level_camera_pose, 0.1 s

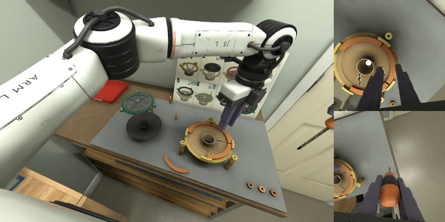R 366 184 178, 0 100 0, 72 0 -69, 29. L 202 338 277, 0 100 -1, 89 1 46, 26. Base. Head 15 45. Camera 476, 0 71 71, 100 0 0
R592546295500600500572500431029 L551585319500600499589501546026 B500500500 E500500

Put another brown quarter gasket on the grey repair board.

R591546295500600500572500431019 L552585320500600500590500544026
